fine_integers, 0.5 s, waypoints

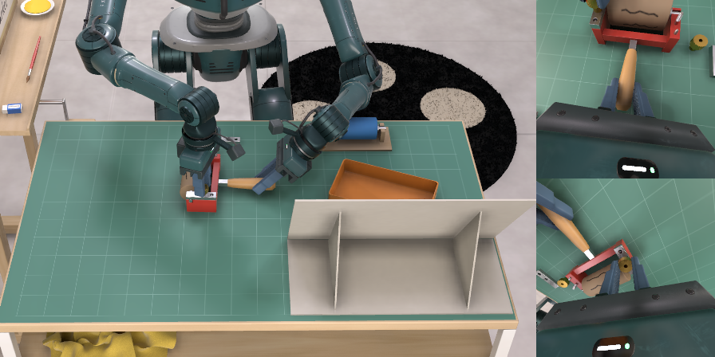R 588 -80 70, 0 0 -100, 91 -41 0, 22. L 540 43 19, 4 -70 -72, -97 14 -18, 25. Base. Camera 1904 -114 1344, -72 9 -69, 11 99 2
58754,-8029,6997,26407,17000,-8,2156,53960,4300,1880,16111,-19935,8415,2494,0,0,0

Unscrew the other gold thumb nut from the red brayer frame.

58836,-7990,7000,13628,28304,-13,0,53951,4345,1787,16091,-19998,8330,27,8,-5,0
